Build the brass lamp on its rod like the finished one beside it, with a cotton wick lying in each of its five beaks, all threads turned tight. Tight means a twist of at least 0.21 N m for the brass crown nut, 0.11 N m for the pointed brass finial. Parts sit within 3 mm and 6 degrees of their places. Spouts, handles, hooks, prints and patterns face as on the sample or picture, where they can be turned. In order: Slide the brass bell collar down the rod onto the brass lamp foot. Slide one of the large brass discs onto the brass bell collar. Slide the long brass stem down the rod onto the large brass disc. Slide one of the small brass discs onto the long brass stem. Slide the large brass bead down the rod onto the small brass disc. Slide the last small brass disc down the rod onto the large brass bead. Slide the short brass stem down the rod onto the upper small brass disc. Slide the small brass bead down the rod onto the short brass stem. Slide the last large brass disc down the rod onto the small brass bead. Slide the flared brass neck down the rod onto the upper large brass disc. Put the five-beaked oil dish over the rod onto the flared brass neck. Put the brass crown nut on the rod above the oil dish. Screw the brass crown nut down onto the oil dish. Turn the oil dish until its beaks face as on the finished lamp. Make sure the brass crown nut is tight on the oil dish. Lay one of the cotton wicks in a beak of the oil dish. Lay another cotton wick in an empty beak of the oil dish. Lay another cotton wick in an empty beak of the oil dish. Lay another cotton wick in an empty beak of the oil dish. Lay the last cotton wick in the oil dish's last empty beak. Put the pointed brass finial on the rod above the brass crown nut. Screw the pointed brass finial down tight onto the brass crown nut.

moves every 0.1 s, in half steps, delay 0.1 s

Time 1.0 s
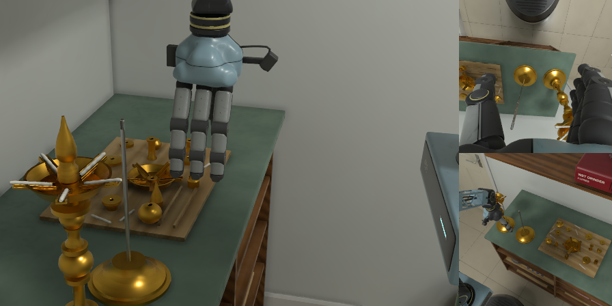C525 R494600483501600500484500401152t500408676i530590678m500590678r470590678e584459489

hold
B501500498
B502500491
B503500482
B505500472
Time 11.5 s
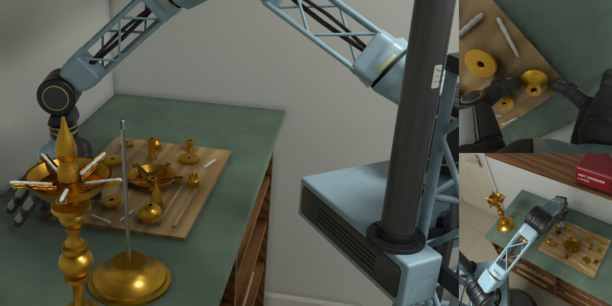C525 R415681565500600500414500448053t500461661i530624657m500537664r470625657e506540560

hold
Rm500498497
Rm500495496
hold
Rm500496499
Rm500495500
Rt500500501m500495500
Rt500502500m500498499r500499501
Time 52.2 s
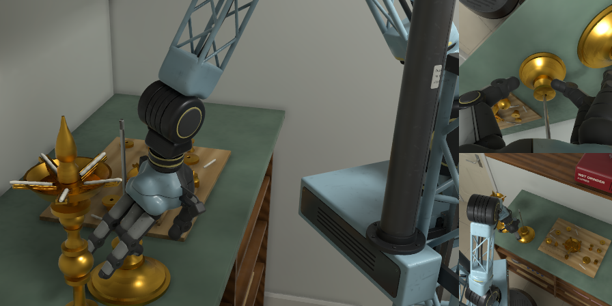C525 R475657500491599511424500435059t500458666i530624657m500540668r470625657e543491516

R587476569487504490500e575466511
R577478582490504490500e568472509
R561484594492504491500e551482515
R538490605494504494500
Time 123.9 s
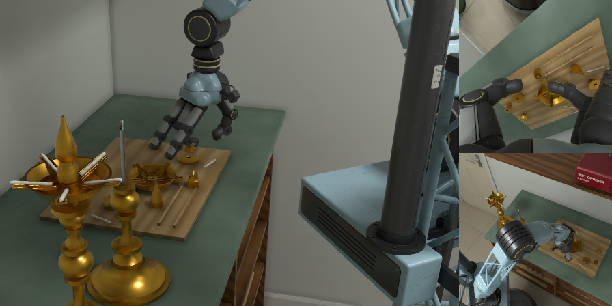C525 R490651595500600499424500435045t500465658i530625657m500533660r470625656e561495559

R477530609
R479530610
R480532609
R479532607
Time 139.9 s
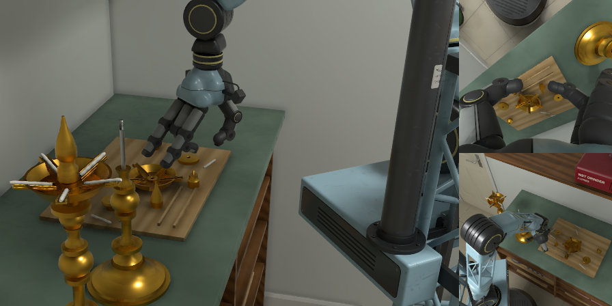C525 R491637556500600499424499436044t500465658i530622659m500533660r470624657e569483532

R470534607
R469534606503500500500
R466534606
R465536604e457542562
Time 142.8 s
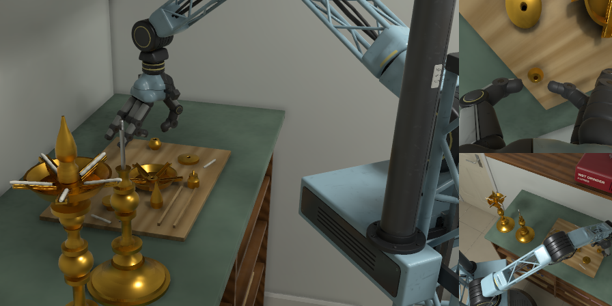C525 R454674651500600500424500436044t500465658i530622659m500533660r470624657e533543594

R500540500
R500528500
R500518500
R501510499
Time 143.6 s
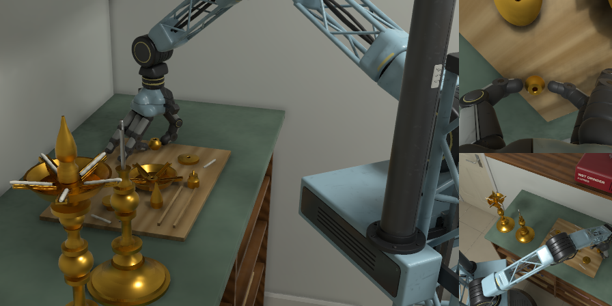C525 R454681651500600500424500436044t500465658i530622659m500533660r470624657e531547595

Rt500504500i500502498m500498500
Rt500507500m500495500
Rt500510500m500491500
Rt500511500i500503497m500489500
Rt500498500m500492500
Rt500502497i500502498m500492496r500497502
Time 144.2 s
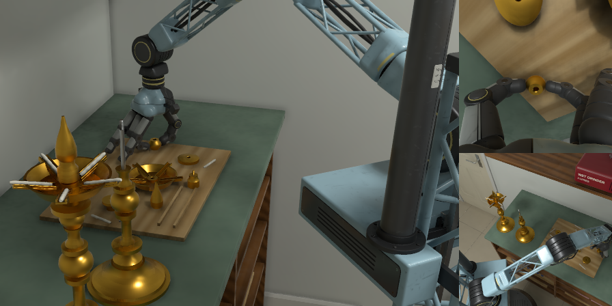C525 R454681651500600500424500436032t500472659i530621660m500528661r470624657e532547595

Rt500508494i500498501m500484490r500493506
Rt500514492i500495504m500479487r500493506
Ri500493505m500480489r500492506
Rt500515494i500495504m500479490r500492506
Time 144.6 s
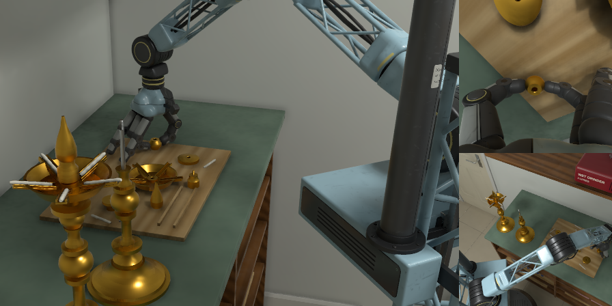C525 R454681651500600500424500436030t500471657i530615665m500525659r470618662e531547595

Ri500496503r500492506
Ri500497502r500492505
Ri500496502r500492505
Rr500492505
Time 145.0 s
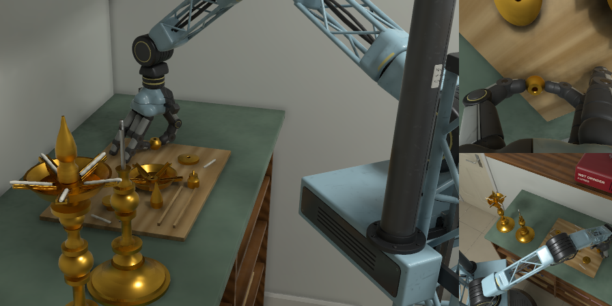C525 R454681651499600499424499436030t500472658i530612668m500525659r470610668e532547596

R503498500i500495503r500492505
R503492500i500492505r500492505
R501478499
R500464497t500514493i500493504r500494503
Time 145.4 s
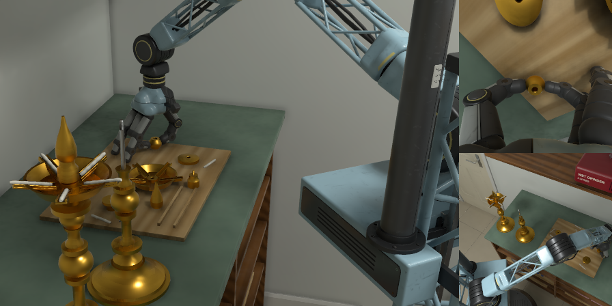C525 R454680651499600499424499436030t500472658i530606671m500525659r470604672e533546595

R500452483
R503446463i500497501r500497501
R508442436i500497501r500496501
R511444417
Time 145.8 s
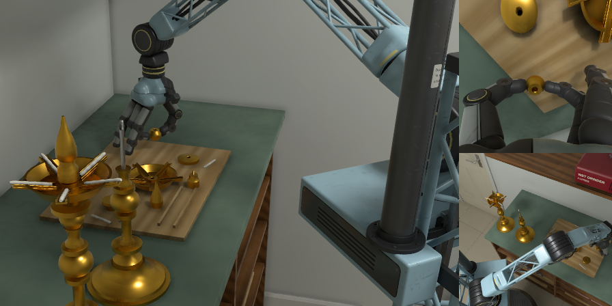C525 R454670646499600500424500436030t500472658i530600674m500525659r470599675e535535590

R513446407i500496502r500497501
R513446404
R513446401
R513446401
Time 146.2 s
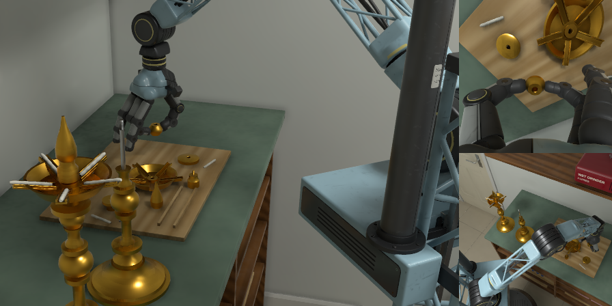C525 R457659626499600501424500436030t500472658i530596676m500525659r470595676e539519578

R511446403
R511444403
R510444401
R507444401
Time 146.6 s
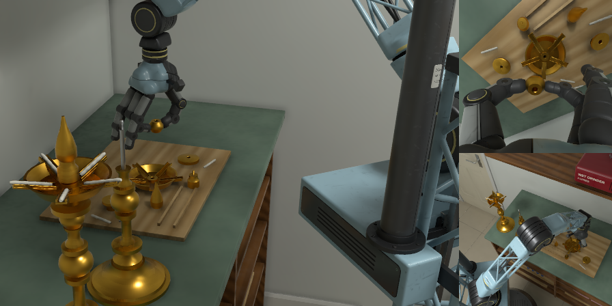C525 R460647606499600501424500436030t500472658i530595676m500525659r470595676e544506565

R504444404
R503442405
R500442402
R497442402
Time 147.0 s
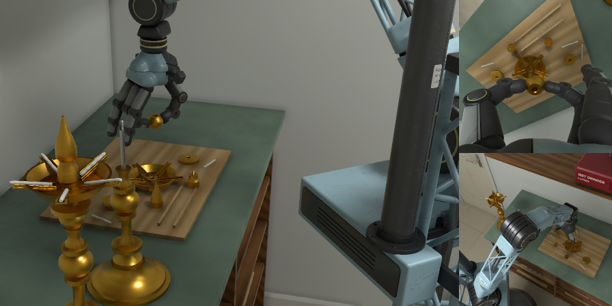C525 R461637587499600501424500436030t500472658i530595676m500525659r470595676e549499555

R496442404499498499500
R494440405
R491440405
R489440405
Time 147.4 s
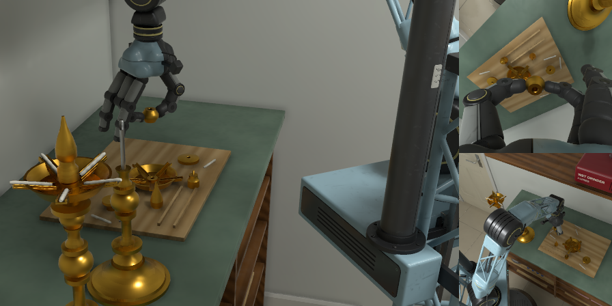C525 R460623564500600501424500435030t500472658i530595676m500525659r470595676e555490540

R487442406
R487440406
R484440406
R482440406
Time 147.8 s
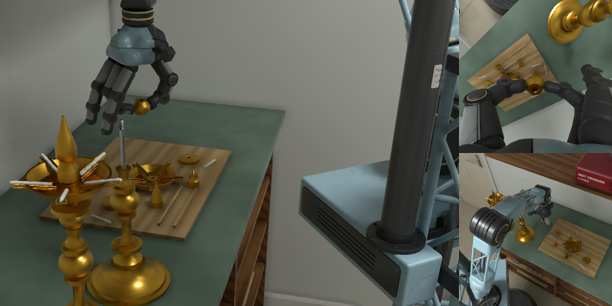C525 R458611544500600501424500435030t500472658i530595676m500525659r470595676e559486530

R481442412
R484444418
R486452428
R487458438
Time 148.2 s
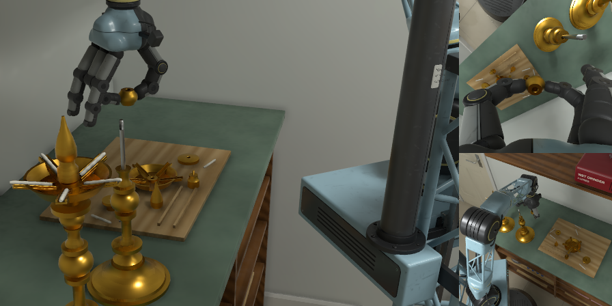C525 R454599526500600501424500435030t500472658i530595676m500525659r470595676e561484524

R491468450
R493474462
R496484476
R497490486
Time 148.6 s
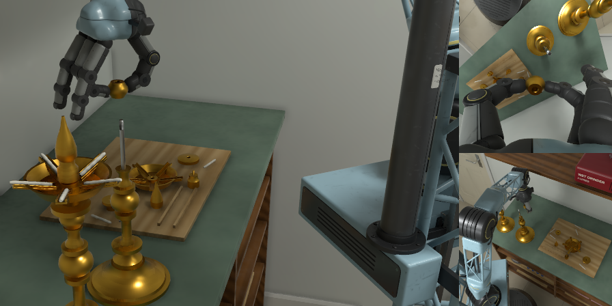C525 R453593517500600501424500435030t500472658i530595676m500525659r470595676e561484522

R499494493
hold
hold
hold
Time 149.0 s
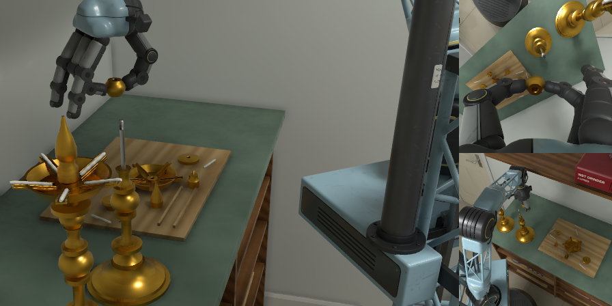C525 R452592515500600500424500435030t500472658i530595676m500525659r470595676e561484521

hold
R504502490
R507504479
R512508469
R515510463
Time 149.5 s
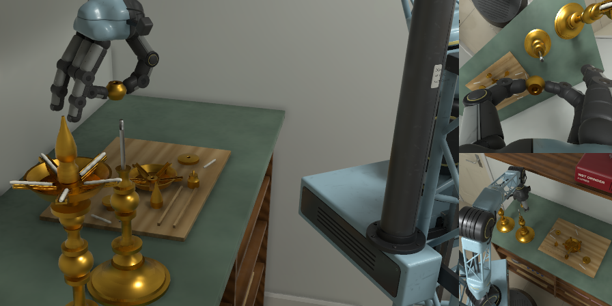C525 R453593511500600500424500435030t500472658i530595676m500525659r470595676e562484520

R515512463500498500500
R512510466
R507512479
R504514490
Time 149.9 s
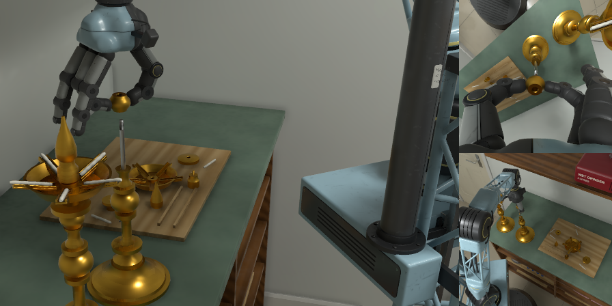C525 R456596504500600501425500434030t500472658i530595676m500525659r470595676e562483519

R503516497
R501516499
R501518499499500501500
R500520500500500503500
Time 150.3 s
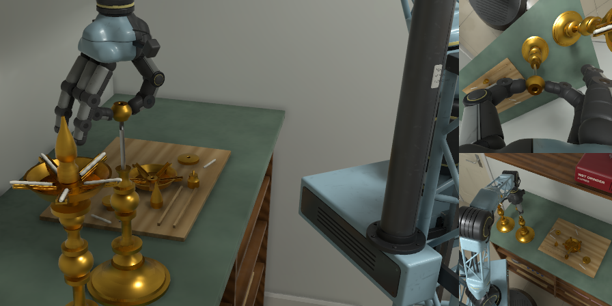C525 R456600504500600500425500434030t500472658i530595676m500525659r470595676e561484519

R501526501508500509500
R500530500518500516500
R503532497525500520500
R501534499528500523500
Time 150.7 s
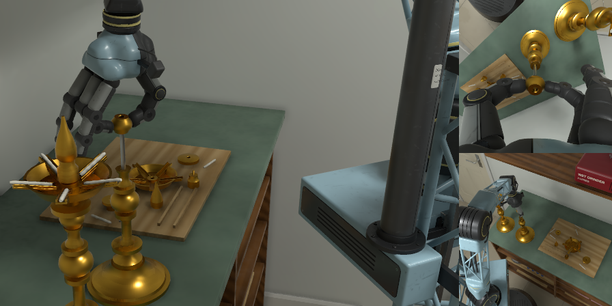C525 R456606504490599511424500434030t500472658i530595676m500525659r470595676e563483516

R501538499529500524500
R501540499531500526500
R501540499529500524500
R501538499527500524500
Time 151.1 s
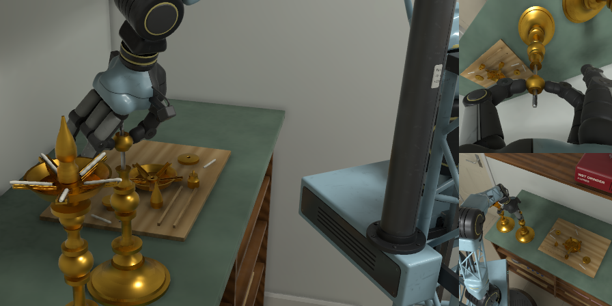C525 R456615504474591531424500435030t500472657i530595676m500525659r470595676e563482510

R501534499522500520500
R500528500515500513500
R499522499
R500516500503500503500
